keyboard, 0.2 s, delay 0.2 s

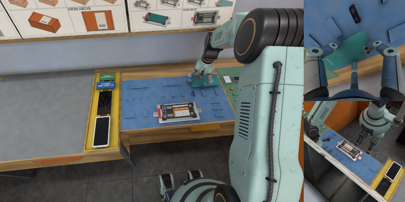R 269 629 537, 0 100 1, -60 -1 80, 71, tips 0 -45 146, 37 21 147, -37 22 146. Base. Camera 1488, 0 85 53, 100 0 0

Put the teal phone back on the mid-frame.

> a28 r1 s31 x15
